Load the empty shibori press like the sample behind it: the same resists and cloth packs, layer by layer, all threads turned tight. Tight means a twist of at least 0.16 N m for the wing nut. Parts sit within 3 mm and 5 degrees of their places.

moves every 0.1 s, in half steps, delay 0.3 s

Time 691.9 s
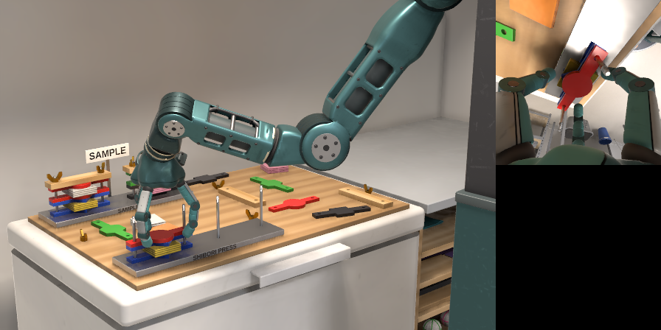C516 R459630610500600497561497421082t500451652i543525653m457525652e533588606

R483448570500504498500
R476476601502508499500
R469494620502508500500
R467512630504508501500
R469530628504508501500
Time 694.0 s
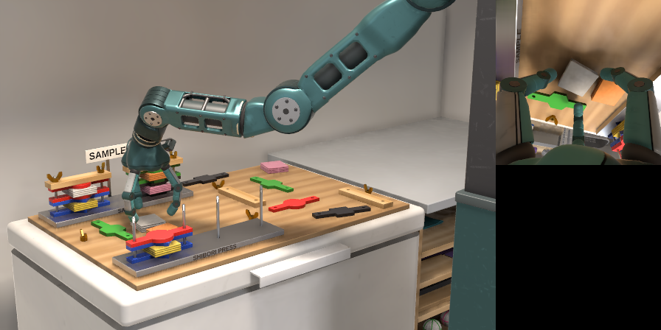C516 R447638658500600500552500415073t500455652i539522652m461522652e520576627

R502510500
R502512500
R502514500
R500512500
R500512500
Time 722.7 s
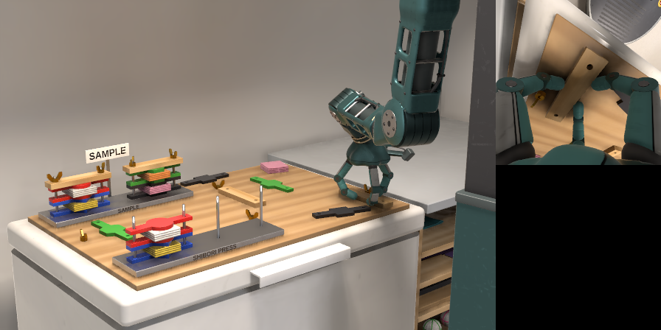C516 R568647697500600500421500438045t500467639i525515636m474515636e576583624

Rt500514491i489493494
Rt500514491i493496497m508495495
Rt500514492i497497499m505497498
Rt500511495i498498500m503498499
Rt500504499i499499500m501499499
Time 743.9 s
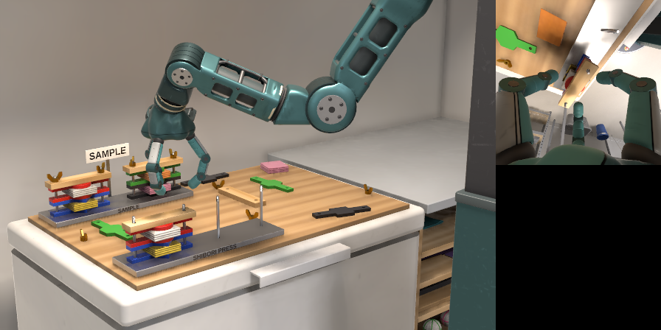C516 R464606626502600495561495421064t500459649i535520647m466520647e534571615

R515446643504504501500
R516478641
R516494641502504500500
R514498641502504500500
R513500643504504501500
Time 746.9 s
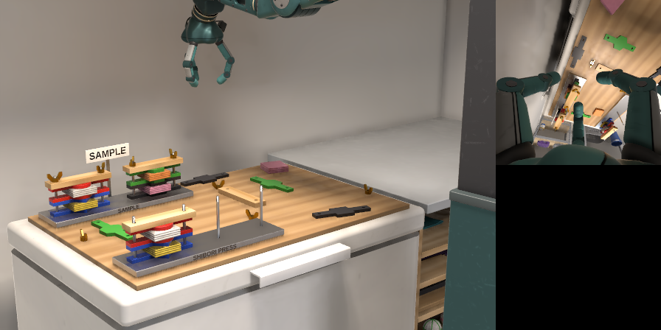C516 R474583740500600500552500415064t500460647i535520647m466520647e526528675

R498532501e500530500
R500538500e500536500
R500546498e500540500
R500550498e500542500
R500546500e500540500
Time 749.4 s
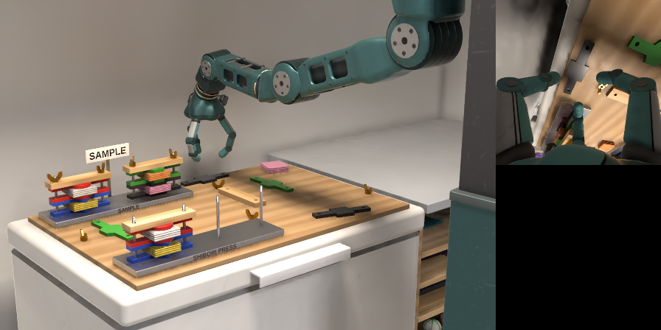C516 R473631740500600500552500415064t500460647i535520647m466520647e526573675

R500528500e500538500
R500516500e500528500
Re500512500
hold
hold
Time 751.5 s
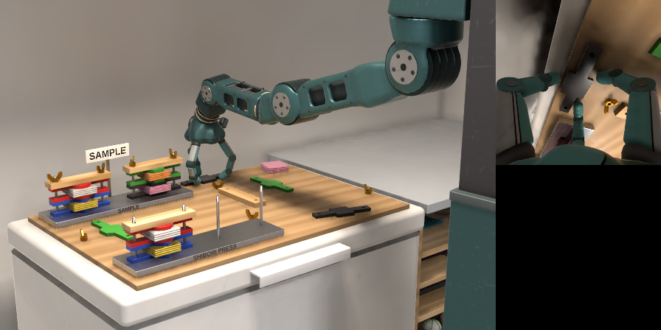C516 R473645739500600500552500415064t500460647i535520647m466520647e526584675

R500510498t500507492i493496489m507496489
R500512500t500512490i490494490m510494490
R500510500i491495494m509495494
Ri501500500m503498498
Rt500499505i499499499m501499499
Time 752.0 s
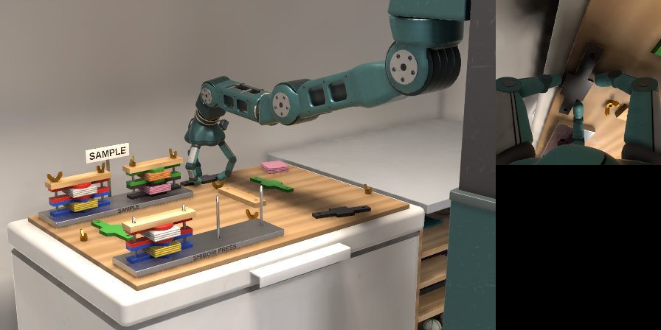C516 R473646739500600500552500414053t500465642i530517640m471517640e526584675

Rt500495507i496498498m504498498
hold
Rt500501498i494497497m506497496
Rt500502497i494497497m506496496
Rt500503497i493496497m507496496
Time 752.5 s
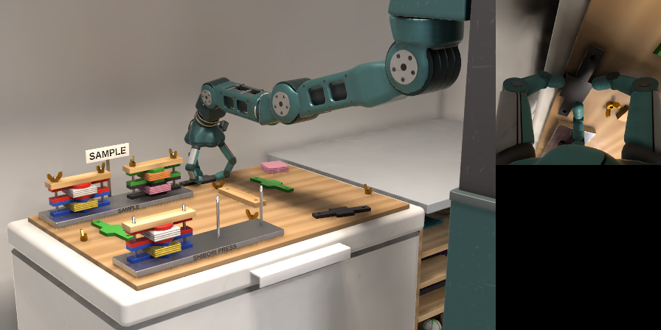C516 R473646739500600500552500414046t500468643i527516637m473515638e526584675

Rt500504498m508496496
Rt500504498i492495497m508495496
Ri491495496m509495495
Rt500505498i490495496m510494495
Rt500506498i490494496
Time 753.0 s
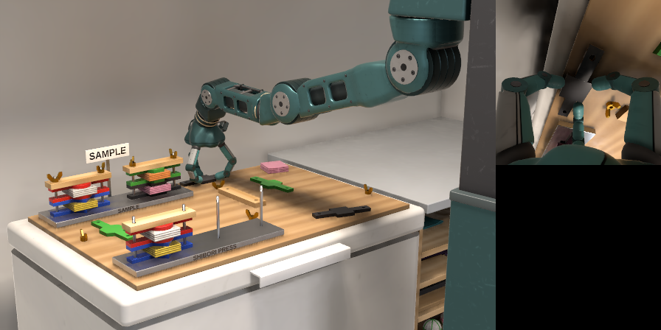C516 R473647739500600500552500414046t500468641i527516636m473515637e526584675

Rt500506497i489494495m511493494
R500496500
R500484500e500486500
R500468502e500468500
R500452502e500460500
R502450500e502466499
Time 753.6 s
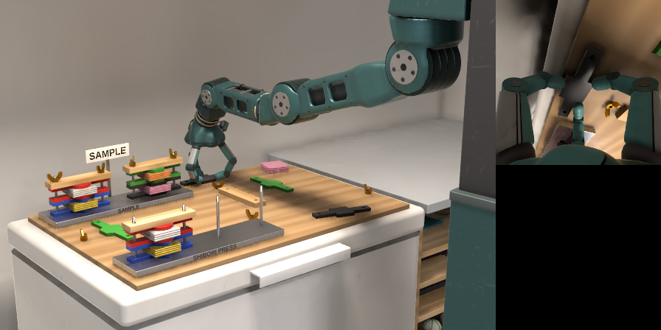C516 R473646739500600500552500414046t500469640i527516637m473515637e526584675

R500454500e500466498
R500464500e500466498
R500466500e500464498
R500462500e500462498
R500464500e500462500
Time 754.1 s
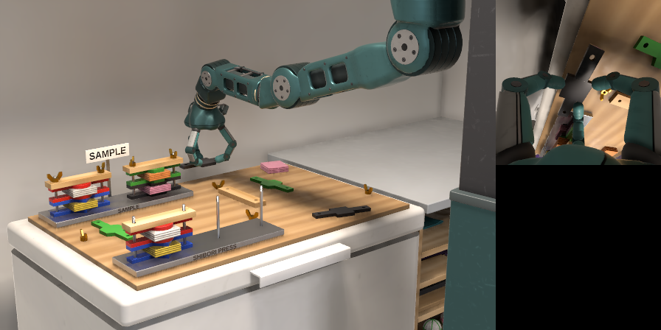C516 R473635740500600500552500414046t500469640i527516637m473515637e526575675

R500464500e500464500
R500466500e500466498
R500464500e500466498
R500464500e500464498
R500464500e500462500
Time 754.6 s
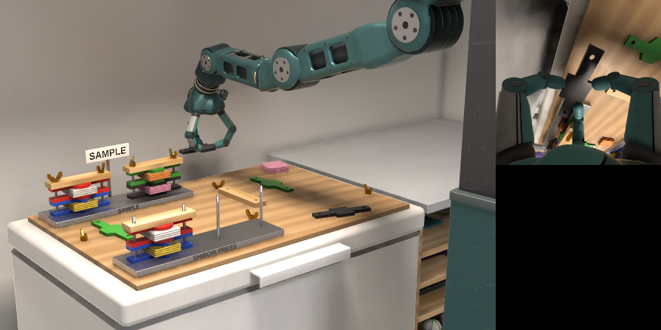C516 R473625740500600500552500414046t500469640i527516637m473515637e526565675

R500464500e500464500
R500466498e500466498
R500462500e500462498
R500464500e500460500
R500474500e500458500
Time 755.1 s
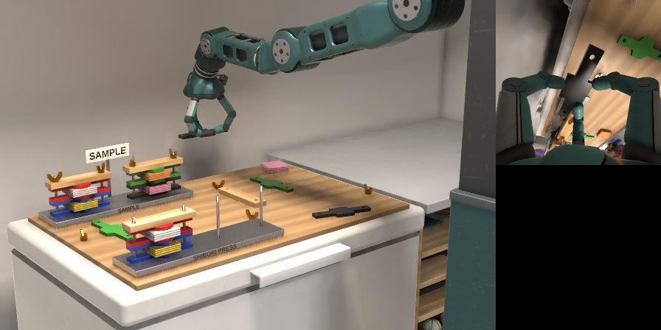C516 R473615740500600500552500414046t500469640i527516637m473515637e526554675

Rt500507497e500472500
hold
R500500500
hold
hold
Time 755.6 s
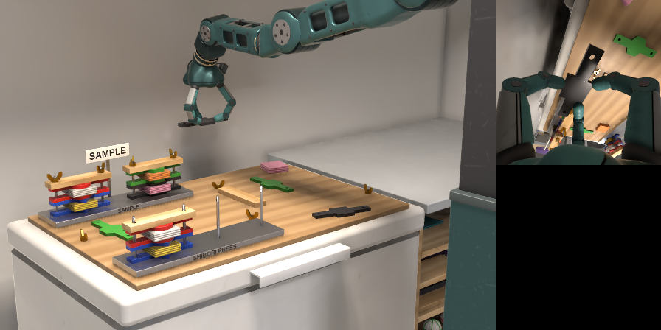C516 R473610739500600500552500414046t500469640i527516637m473515637e526546675

R501498494
R504498484
R508500465
R513500446
R519502422i489494496
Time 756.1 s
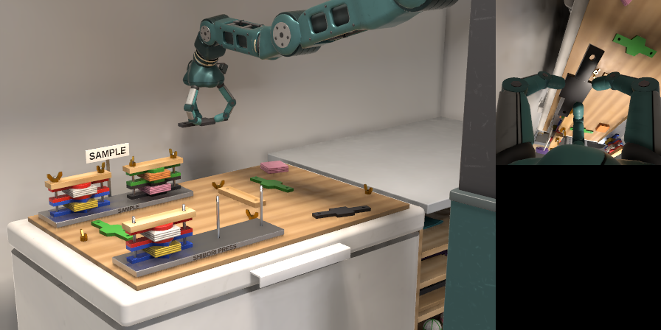C516 R474610738500600500552500414046t500469640i527516637m473515637e526550674

R523500405
R526498389
R529498377
R529500371i488494494m512494494
R529500369t500508496i487494493m513493493
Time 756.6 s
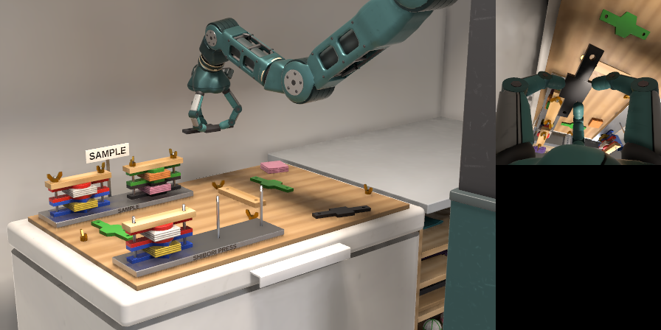C516 R478610720500600500551500414045t500469640i527516638m473515637e531570663

R529500369i487494493
R530500367i487494493
R529500369499498498500i487494493
R527500371i486494493
R524500372
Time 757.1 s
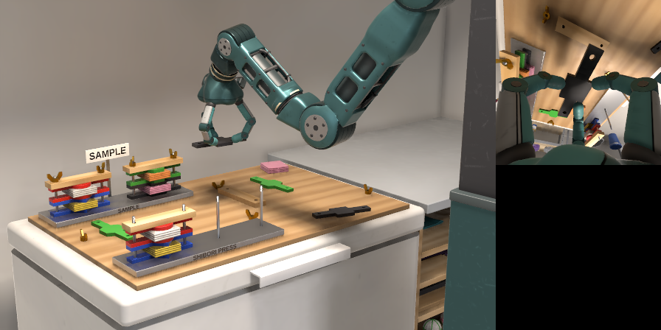C516 R487610683499600501551501414045t500469639i527516638m473515637e541591638

R524500372i486494493
R524502382i486494493
R524506401i486494493
R520518427i486494493
R513536456i486494493m513493494
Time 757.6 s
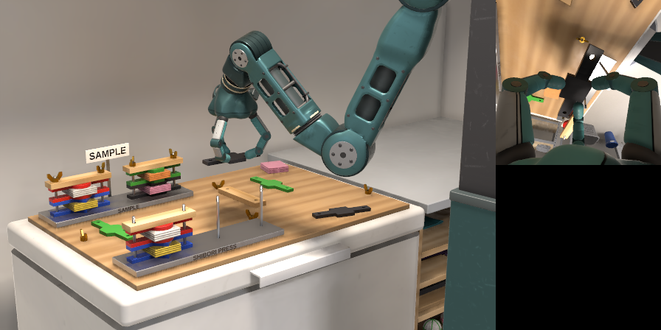C516 R493610653500600501552501415045t500469639i527516638m473515637e548597625

R505546481i486494493
R501538496i486494493
R498522500i486494493m513493493
Ri486494493m513493493
R500502500i486494493m513493493
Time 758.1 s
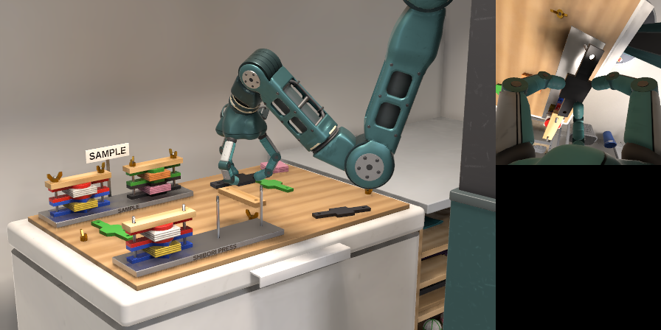C516 R497617639501600500552500415045t500469639i527516638m473515637e557600617

Ri486494493m513493493
Ri486494493m513493493
Ri486494493m513493493
Ri486494493m513493493
R498498500i486494493m513493493
Ri486494493m513493493
Ri486494493m513493493
R500500502i486494493m513493493
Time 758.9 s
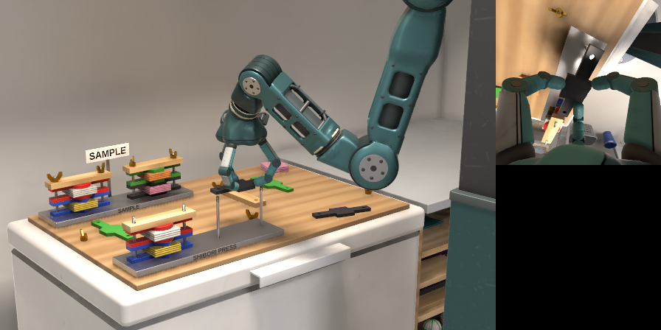C516 R497619639500600500552500415045t500469639i527516638m473515637e559601617

Ri486494493m513493493
Ri486494493m513493493
R500502500499500498500i486494493m513493493
R500504500495500495500i486494493m513493493
R500506500495500495500i486494493m513493493
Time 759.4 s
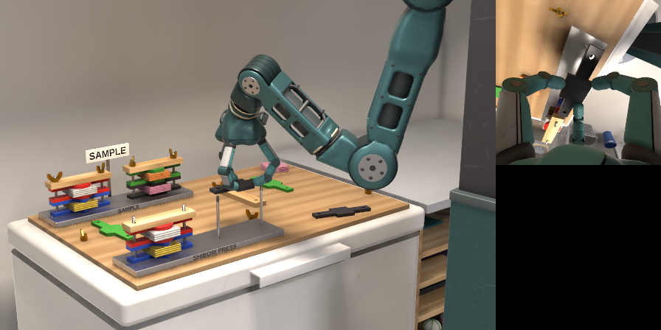C516 R497619640500600500552500415045t500469639i527516638m473515637e558601617

R500510500i486494493m513493493
R500512500500500498500i486494493m513493493
R500512500i486494493m513493493
R500510500i486494493m513493493
R500512500i486494493m513493493
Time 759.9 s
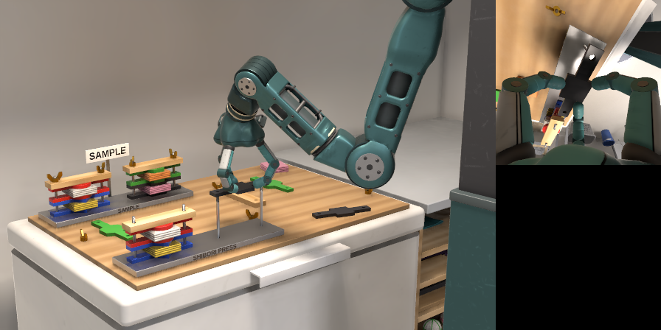C516 R497621639504600497552496415045t500469639i527516638m473515637e557600617

R500512500i486494493m513493493
R500510500i486494493m513493493
R500506500i486494493m513493493
Ri486494493
Ri486495493
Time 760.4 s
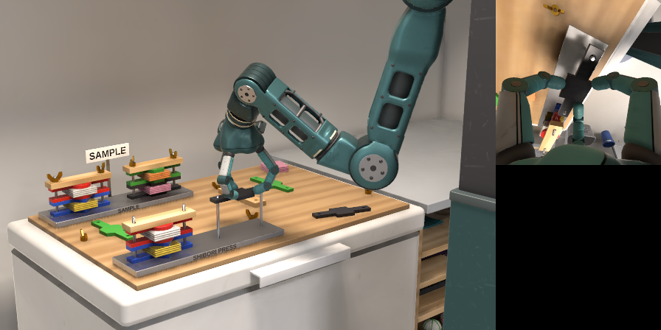C516 R497624639504600498552496415045t500469639i527516638m473515637e559601617

Ri486495493m513494494
Ri486495493m513494494
R500506500i486495493m513494494
R500516500i486495493m513494493
R500530500i486495493m513494493
R500540500i486495493m513494493
R500546500i486495493m513494493
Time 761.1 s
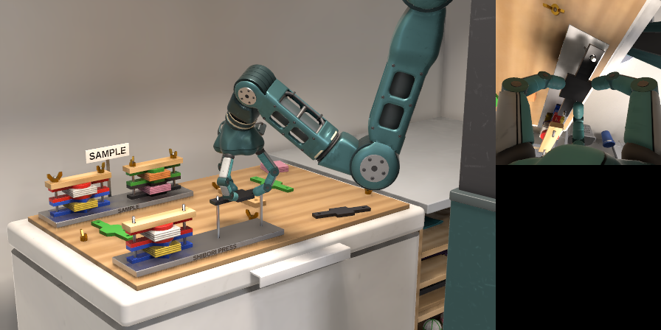C516 R497625639504600498552496415045t500469639i527516638m473515638e559601617

R500548500i486495493m513494493
R500546500i486495493m513494493
R500544500i486495493m513494493
R500534500i486495493m513494493
R500520500i486495493m513494493
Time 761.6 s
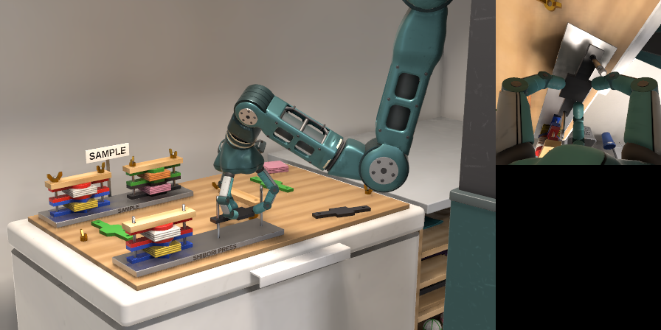C516 R497637639504600498552496415045t500469639i527516638m473515638e565602616

Ri486495493m513494493
R500502500i486495493m513494493
Ri486495493m513494493
Ri485495493m513494493
Rt500506498i487496494m511495494
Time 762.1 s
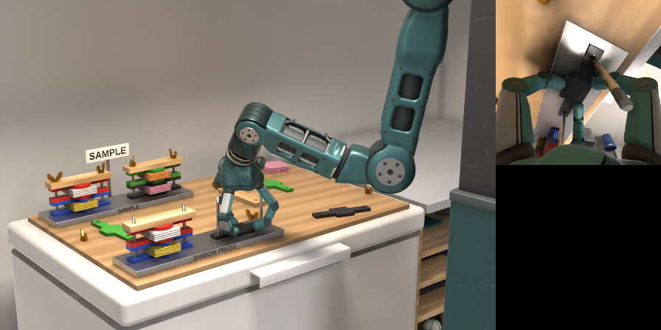C516 R497643639504600498552496415045t500469639i527516638m473515638e566602616

Rt500503498i495498498m505498498
R500498500t500499500i500500501m499500500
Rt500499500i501501502
Rt500498500i502501503m498501500
R500500500t500497499i503502504m497501500
Rt500496501i504502507m495503504
Rt500494506i506503510m492505511
Rt500487514i511506509m492505513
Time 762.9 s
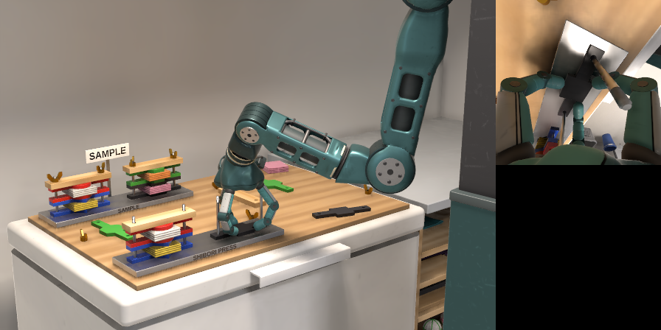C516 R497643639504600498552496415048t500468639i528516640m473516638e566602616

Rt500487512i515509508m492504509
Ri520512506m490506507
Rt500487504i517510503m490506504
Rt500486502i514508501m492505503
Rt500480501i507504500
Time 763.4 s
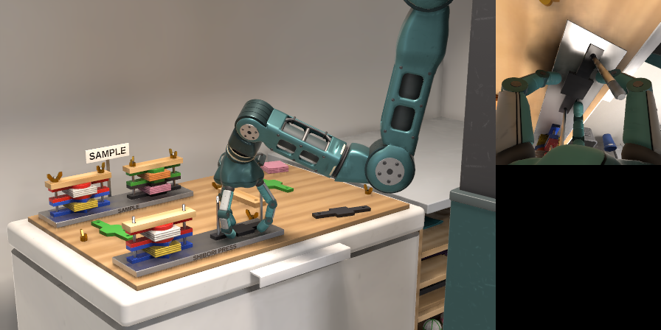C516 R497641639503600499552497415068t500461649i540523652m463521650e566602616

Rt500485501i495497499m496502501
Rt500497501i493496499m497502501
Rt500505500i491495499
Ri491495500m498501501
Rt500500499i495497500
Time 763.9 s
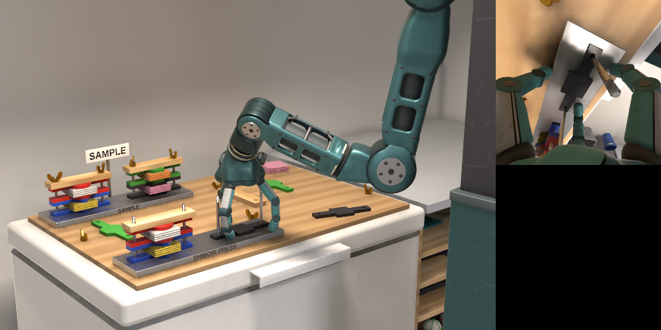C516 R497640640502600497552496415094t500442652i553530653m460523652e566602616

Rt500499500i495497500
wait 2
Rt500502500i497498500m500500501
Rt500507499i491495500m506497500
Rm510494498
R502514500t500507500m511494498
R502512500t500507500i492495500m504498501
R502508500t500508500i491495500m500500502
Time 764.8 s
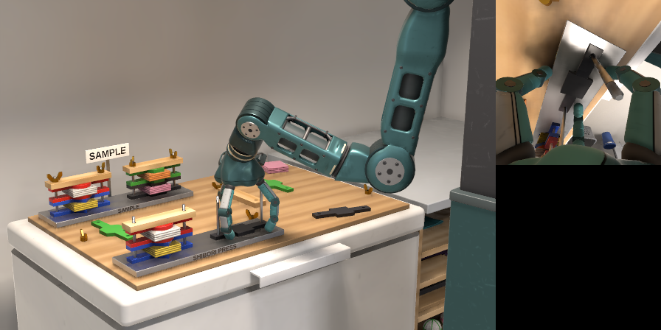C516 R497641639503600497552496415086t500446652i547527652m460523651e566602616

R502502499t500506500i493496500m497502502
R502492499t500506500m495503502
R503478497t500502500i501500500m494503501
R500446498i503502501m494503501
R500412502t500496500i506503501m493504501
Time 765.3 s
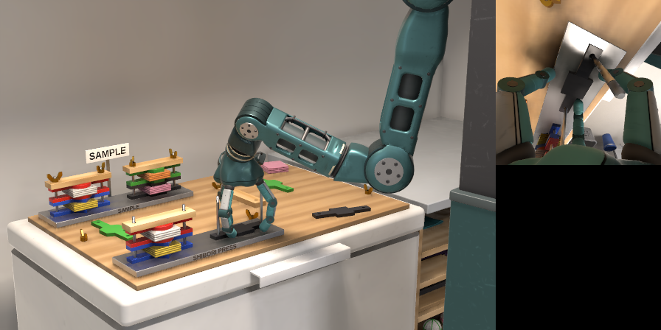C516 R496641640504600498552496415069t500452652i538522651m468519651e566602616

R498390516500502500500
R498384534500506500500
R498386567502510500500
R501392599504514501500
R510420622502518500500
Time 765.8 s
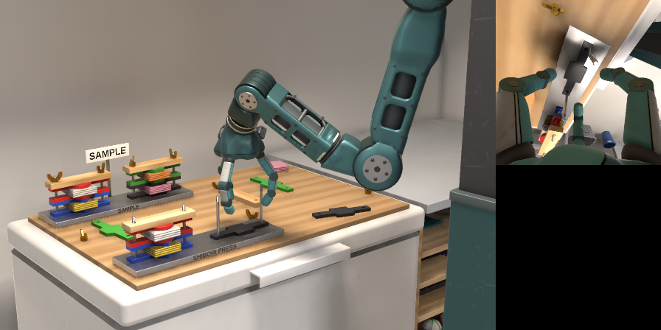C516 R497621641503600498551497414080t500451652i542524652m458524653e555600619

R518454634500522498500
R528480634499522498500
R535492628500522500500
R536500626502522500500
R532502625504522501500
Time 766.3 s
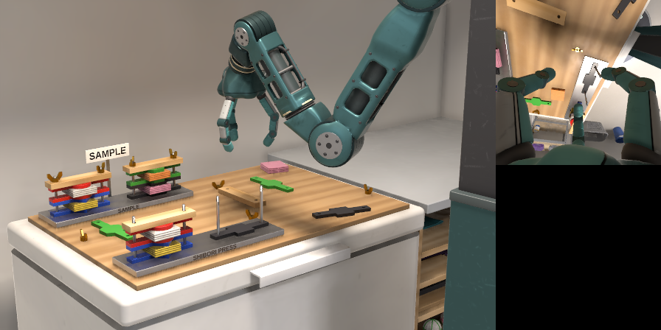C516 R499600670503600498537497407082t500451652i542525652m457525653e541591636

R527500628504522501500
R522500631504522501500
R519500634503522503500
R519502634503522503500
R521500635504522501500
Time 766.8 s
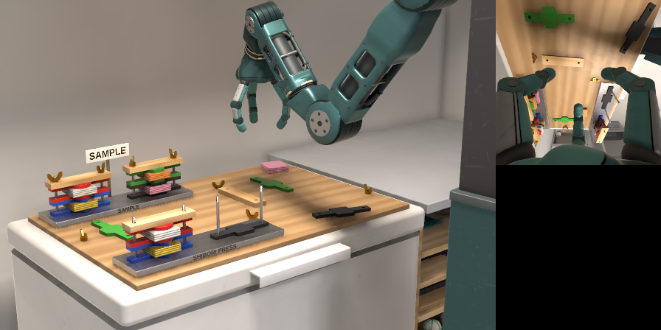C516 R507599700502600498520498402082t500451652i543525652m457525653e543587650

R520500632504522501500
R518500630503522503500
R517500625503520503500
R514500612504518501500
R513500593504516501500
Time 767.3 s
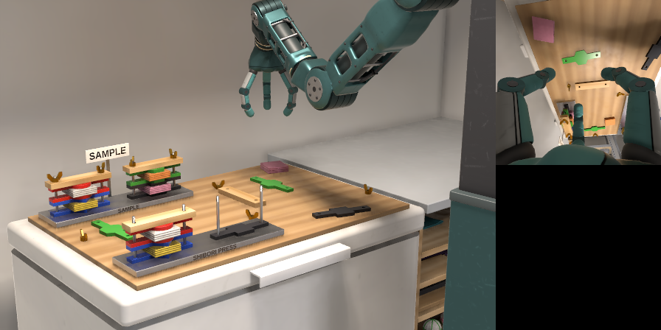C516 R513599735501600499500499400082t500451652i543525652m457525653e543573669

R508500563504510501500
R502500533504506501500
R497502512
hold
hold
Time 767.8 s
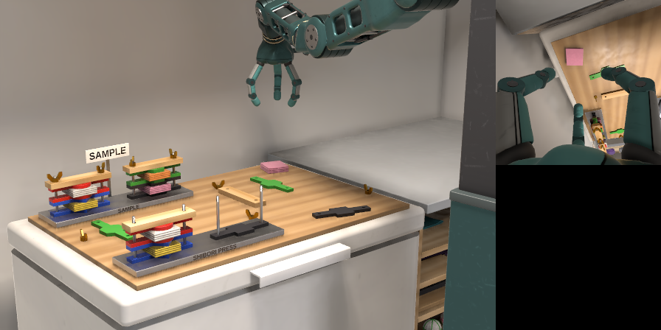C516 R517599762500600499485499401082t500451652i543525652m457525653e544549686

hold
hold
hold
hold
R500508500e500506500
